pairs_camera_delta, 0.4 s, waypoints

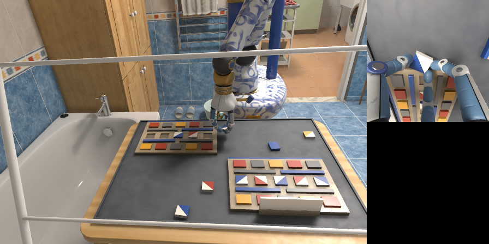R 152 23 969, 9 85 51, -55 47 -69, 28, tips 0 -39 147, 12 7 146, -12 7 147. Base. Camera 593, -8 -85 -52

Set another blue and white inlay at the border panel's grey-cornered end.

position x=-58 y=+1 z=+10 rotation rx=+4.0 ry=+39.7 rz=+24.3 grip=-15 thumb thumb_x=+0 thumb_y=+7 thumb_z=-2 index index_x=-1 index_y=-3 index_z=-1 middle middle_x=+3 middle_y=-6 middle_z=-2 | base forward=+0 left=+0 turn_left=+0.0
